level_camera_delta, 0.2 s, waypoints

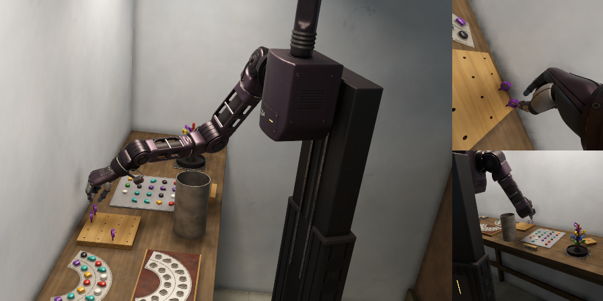R -324 810 1369, -24 96 12, -89 -16 -42, 6, tips 13 26 105, 13 52 105, 6 37 62, -8 34 55, -18 33 50. Base. Camera 1740, 4 41 91, 100 -10 0

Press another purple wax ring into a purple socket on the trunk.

R500506501500500500499t500500500i500500500m500500500r500500500l500500500 B500500500
